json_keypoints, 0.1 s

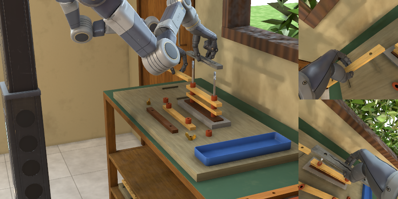R 564 -6 261, -2 0 -100, 100 -2 -2, 19, tips 15 29 124, 23 63 125, 6 63 125, -10 42 56, -22 42 51. L 592 285 133, -3 0 -100, -100 3 3, 19, tips 16 -30 124, 24 -64 125, 7 -63 126, -10 -42 56, -22 -42 51. Base. Camera -256 -1491 675, 35 88 -32, 93 -38 -2
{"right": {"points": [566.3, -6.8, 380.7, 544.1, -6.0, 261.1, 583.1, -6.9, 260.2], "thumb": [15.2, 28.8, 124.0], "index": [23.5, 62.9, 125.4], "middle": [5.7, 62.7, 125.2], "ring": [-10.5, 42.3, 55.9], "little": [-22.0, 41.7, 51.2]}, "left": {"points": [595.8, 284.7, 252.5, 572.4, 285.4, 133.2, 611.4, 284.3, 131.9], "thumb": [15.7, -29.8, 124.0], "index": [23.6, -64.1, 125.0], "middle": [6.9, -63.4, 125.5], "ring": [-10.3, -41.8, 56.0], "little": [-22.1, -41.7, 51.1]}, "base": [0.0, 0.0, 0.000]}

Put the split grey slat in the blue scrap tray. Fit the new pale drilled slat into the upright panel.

{"right": {"points": [564.7, -15.7, 406.0, 549.7, -14.7, 286.3, 574.0, -16.1, 285.7], "thumb": [16.4, 44.7, 119.3], "index": [22.7, 55.9, 123.1], "middle": [5.9, 54.8, 122.2], "ring": [-10.7, 42.5, 55.7], "little": [-21.6, 41.7, 51.2]}, "left": {"points": [595.6, 284.8, 252.8, 579.7, 285.2, 133.2, 603.8, 284.6, 132.4], "thumb": [17.1, -46.1, 119.3], "index": [22.7, -57.5, 123.2], "middle": [5.9, -54.4, 122.4], "ring": [-10.5, -42.0, 55.9], "little": [-21.5, -41.9, 51.5]}, "base": [0.0, -0.1, 0.000]}
